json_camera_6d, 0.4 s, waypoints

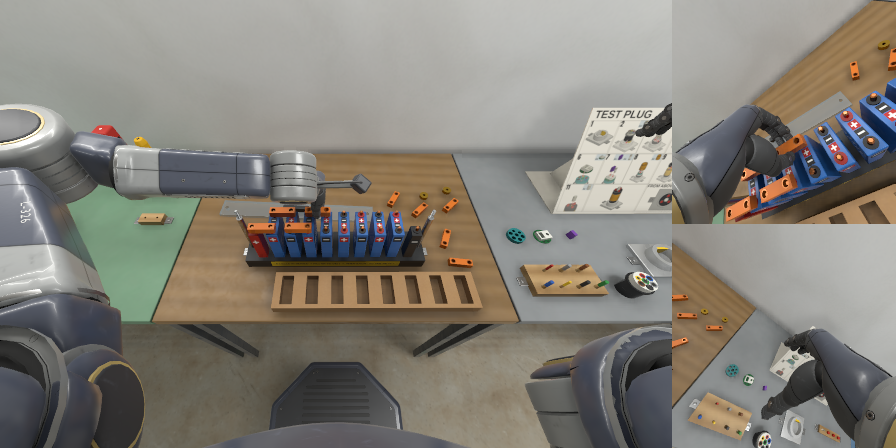R 566 -122 422, 1 58 81, -1 -81 58, 96, tips 15 -12 123, 21 106 124, 4 106 125, -13 107 122, -28 104 102. L -44 -35 594, 1 59 81, -1 81 -59, 13, tips 15 -32 124, 24 -60 125, 6 -60 126, -10 -43 56, -22 -42 51. Base. Head 0 54. Camera 628, 0 -58 -81
{"right": {"position": [0.566, -0.122, 0.422], "rotation": [-1.000, 0.013, 0.001, -0.009, -0.815, 0.580], "gripper": 0.096, "thumb": [0.015, -0.012, 0.123], "index": [0.021, 0.106, 0.124], "middle": [0.004, 0.106, 0.125], "ring": [-0.013, 0.107, 0.122], "little": [-0.028, 0.104, 0.102]}, "left": {"position": [-0.044, -0.035, 0.594], "rotation": [1.000, 0.004, -0.009, -0.009, 0.810, -0.586], "gripper": 0.013, "thumb": [0.015, -0.032, 0.124], "index": [0.024, -0.060, 0.125], "middle": [0.006, -0.060, 0.126], "ring": [-0.010, -0.043, 0.056], "little": [-0.022, -0.042, 0.051]}, "base": [0.000, 0.000, 0.000], "head": [-0.001, 0.949]}

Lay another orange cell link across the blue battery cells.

{"right": {"position": [0.566, -0.122, 0.423], "rotation": [-1.000, 0.013, 0.002, -0.010, -0.815, 0.580], "gripper": 0.096, "thumb": [0.015, -0.012, 0.123], "index": [0.021, 0.106, 0.124], "middle": [0.004, 0.106, 0.125], "ring": [-0.013, 0.103, 0.122], "little": [-0.028, 0.104, 0.102]}, "left": {"position": [-0.044, -0.034, 0.596], "rotation": [1.000, 0.004, -0.009, -0.008, 0.811, -0.585], "gripper": 0.000, "thumb": [0.016, -0.045, 0.120], "index": [0.023, -0.054, 0.123], "middle": [0.006, -0.054, 0.123], "ring": [-0.011, -0.042, 0.056], "little": [-0.021, -0.041, 0.051]}, "base": [0.000, 0.000, 0.000], "head": [-0.001, 0.949]}
